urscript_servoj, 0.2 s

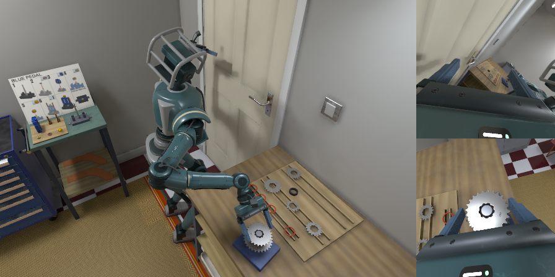R joints 83 130 -92 120 -134 67 78, 191 -695 127, 17 -69 -71, -97 -25 1, 97. L joints 21 49 56 129 -59 89 23, 286 310 409, 60 -80 -7, -71 -57 42, 110. Torso joints 322. Base. Camera -132 -1156 1063, 20 73 -66, 96 -27 -1
servoj([1.4515, 2.2678, -1.6084, 2.0922, -2.3475, 1.1704, 1.3594]) # right
rq_move(30) # right
servoj([0.3739, 0.8601, 0.9719, 2.2508, -1.0223, 1.5460, 0.4043]) # left
rq_move(0) # left
set_torso([0.322])
set_base([0.000, 0.000, 0.0000])

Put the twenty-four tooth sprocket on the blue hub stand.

servoj([1.4520, 2.2672, -1.6298, 2.0943, -2.3648, 1.1591, 1.3752]) # right
rq_move(44) # right
